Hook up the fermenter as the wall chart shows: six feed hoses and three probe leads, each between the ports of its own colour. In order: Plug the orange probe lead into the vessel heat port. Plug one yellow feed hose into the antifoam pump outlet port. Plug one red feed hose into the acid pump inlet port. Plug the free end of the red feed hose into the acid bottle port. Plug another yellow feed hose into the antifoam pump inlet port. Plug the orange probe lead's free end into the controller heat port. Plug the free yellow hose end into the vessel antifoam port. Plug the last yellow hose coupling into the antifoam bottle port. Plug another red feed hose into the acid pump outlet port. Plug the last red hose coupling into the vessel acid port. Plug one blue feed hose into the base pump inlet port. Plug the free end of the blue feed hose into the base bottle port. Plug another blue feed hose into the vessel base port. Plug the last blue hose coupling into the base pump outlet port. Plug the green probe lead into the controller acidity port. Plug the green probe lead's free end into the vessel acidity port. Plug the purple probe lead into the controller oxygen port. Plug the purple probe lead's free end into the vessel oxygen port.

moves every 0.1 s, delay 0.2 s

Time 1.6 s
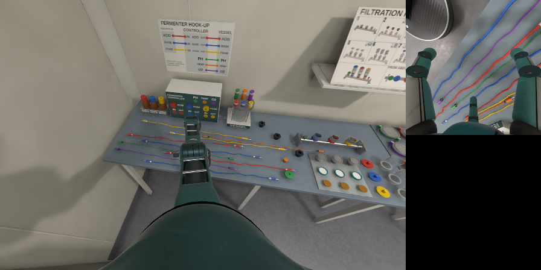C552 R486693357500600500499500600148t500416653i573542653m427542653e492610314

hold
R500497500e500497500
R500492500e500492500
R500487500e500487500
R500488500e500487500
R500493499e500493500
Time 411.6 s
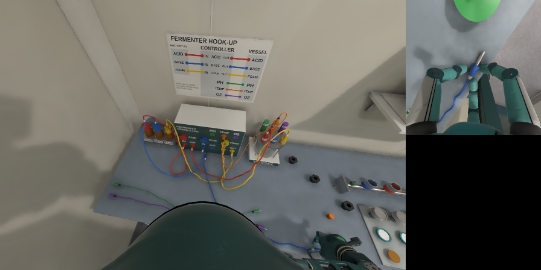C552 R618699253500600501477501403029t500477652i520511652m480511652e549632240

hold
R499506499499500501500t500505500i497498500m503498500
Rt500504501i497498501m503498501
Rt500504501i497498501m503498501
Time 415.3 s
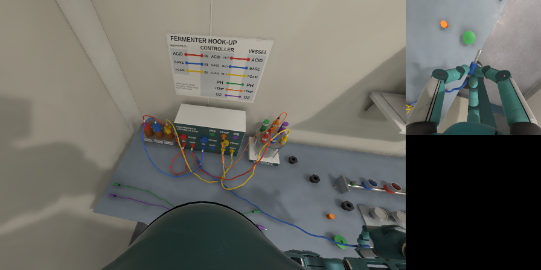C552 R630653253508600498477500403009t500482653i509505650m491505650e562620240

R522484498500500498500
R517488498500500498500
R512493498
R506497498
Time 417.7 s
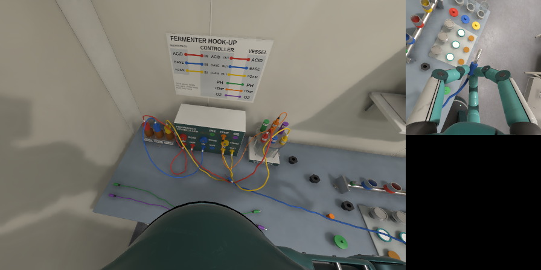C552 R678616245557582490478503402008t500483653i509505650m491505650e579592238

hold
hold
hold
hold
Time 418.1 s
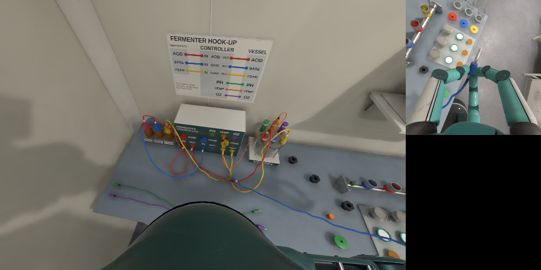C552 R679615245559580489478503402008t500483653i509505650m491505650e580591238

hold
hold
hold
hold
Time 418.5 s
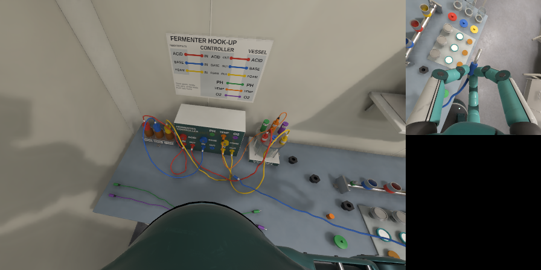C552 R679615245559580489478503402008t500483653i509505650m491505650e579591238

hold
R499502501497497497500
R497504503494495493500t500523488i482490487m518490487
R495506506492493490500t500524487i481489486m519489486
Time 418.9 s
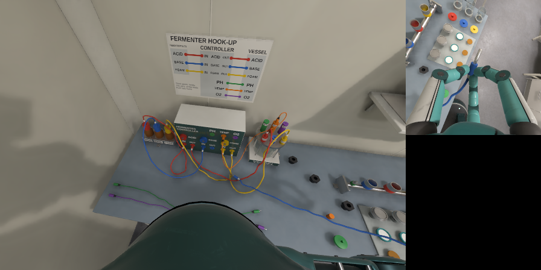C552 R679615245559580489478503402008t500483653i509505650m491505650e579591238

R494506508491491488500i480489485
R492507509490490487500
R490507509489490487500
R488507509489491488500
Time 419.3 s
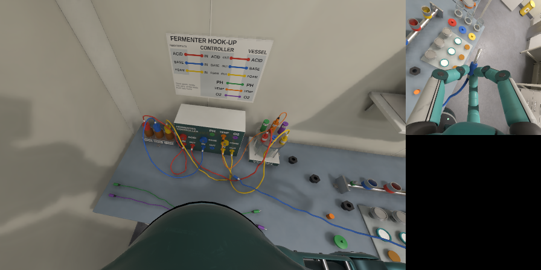C552 R678617247571570488489494401008t500483653i508505650m492505650e575602240

R487506510490491488500t500519490i487492491m512493492
R486506511489490488500t500518491i488493492
R485506511489490488500
R483505510489491488500t500519491
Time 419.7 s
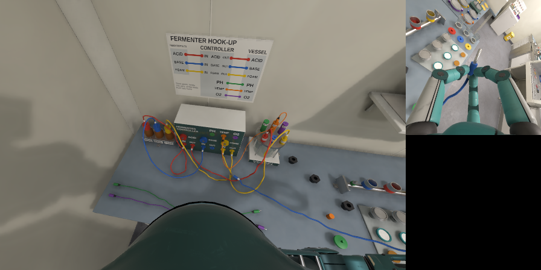C552 R673619251584553489500479402008t500483653i508505650m492505650e566615242

R482505509489491488500
R481504509489491488500
R480504509489491488500
R478504509489491487500
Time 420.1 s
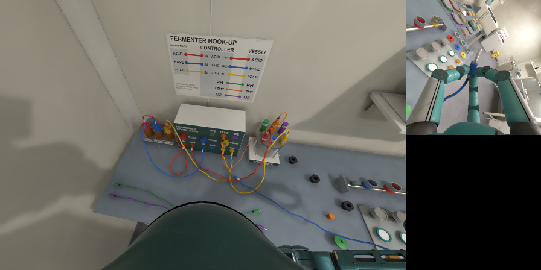C552 R666621256594535495509462408008t500482653i508505650m492505650e556626243

R478503509489491487500
R477503509489491488500
R476502509489492488500
R475501508489492487500
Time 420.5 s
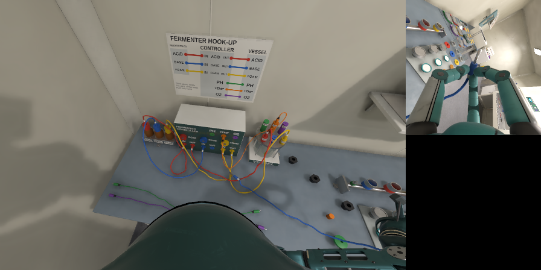C552 R657622260599516504512445418008t500482653i508505650m492505650e544635243

R474501509488492487500
R473501509488492487500i488492492m511493493
R473500509489492487500
R473500508489492487500
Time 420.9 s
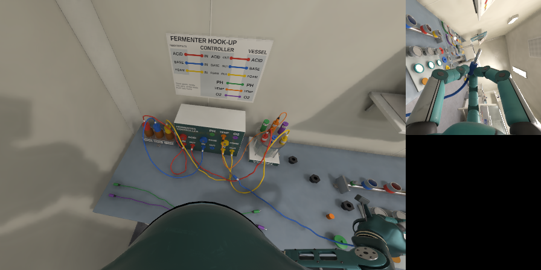C552 R646622264599499515510429430008t500482653i508505650m492505650e532641243

R473499509488493487500
R472499510488493486500
R473499510489493486500t500519490i488492491m511493493
R473498510489493487500i488492491m511493493
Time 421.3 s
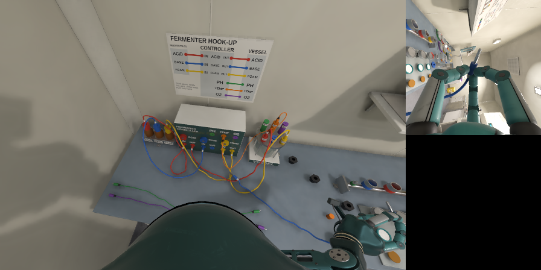C552 R635622268595485527503418443008t500482653i508505650m492505650e520645243

R473498511488494487500i488492491m511493493
R474499512488494486500i488492491m511493493
R475499513488494486500i488492491m511493493
R476499513488494486500i488492491m511493493
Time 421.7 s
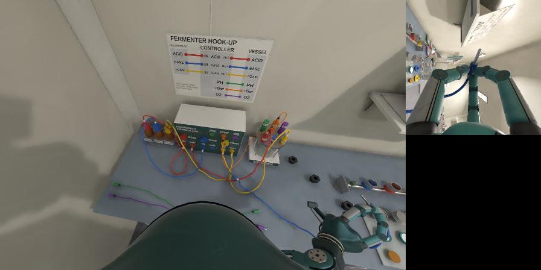C552 R621621274586471541489409460008t500482653i508505650m492505650e509647243

R477500514488494486500i488492491m511493493
R479501515488494486500i488491491m511493493
R480501516488494486500i488491491m510493493
R481502517488494487500i489491491m510493493
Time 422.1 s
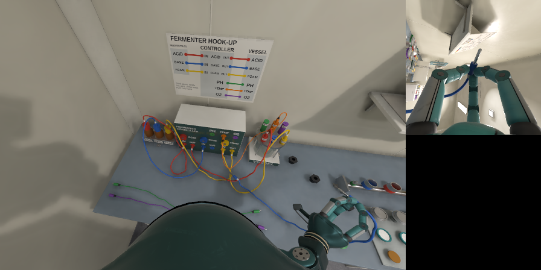C552 R610620280575463555472407475008t500482653i508505650m492505650e500648244

R483503518488494487500i489491491m510493493
R485504519488494486500i489491491m510493493
R486505519488494486500i489491491m510493493
R487506521488494487500i489491491m510493493
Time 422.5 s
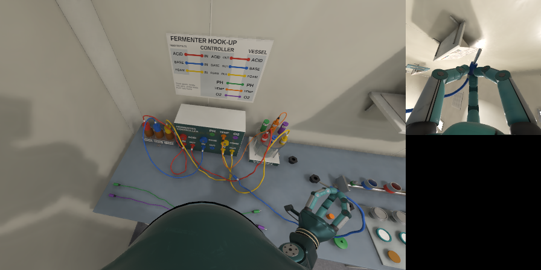C552 R602621288561460568455411489008t500482653i508505650m492505650e495648243

R489507522488494487500i489491491m510493493
R490507523488494487500i489491491m510493493
R492507524488493487500i489491491m510493493
R493508526488493487500i489491491m510493493
